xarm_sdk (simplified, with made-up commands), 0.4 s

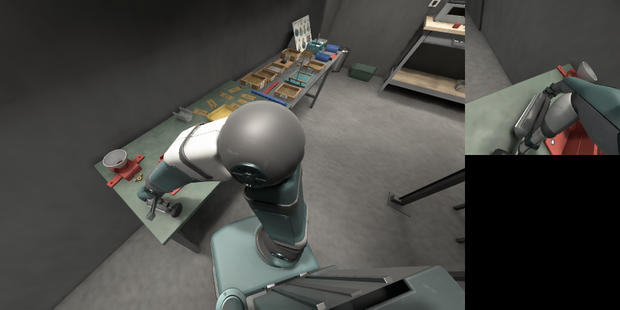R 309 385 40, -3 -8 -100, 55 83 -8, 96, tips 15 -12 123, 22 106 124, 4 107 125. Base. Camera 12 154 648, 59 -15 -79, -25 -97 0
arm.set_servo_cartesian([308.9, 385.4, 40.4, -175.5, 0.9, 146.8])
arm.set_gripper_position(850)
arm.move_thumb(15.2, -12.1, 123.0)
arm.move_index(21.8, 106.0, 123.9)
arm.move_middle(3.5, 106.6, 125.5)
base.move(0.0, 0.0, 0.0)

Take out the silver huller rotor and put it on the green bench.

arm.set_servo_cartesian([313.4, 382.9, 81.5, -175.5, 0.9, 146.4])
arm.move_thumb(15.1, -12.7, 123.5)
arm.move_index(21.0, 105.9, 124.3)
arm.move_middle(3.7, 105.9, 125.5)
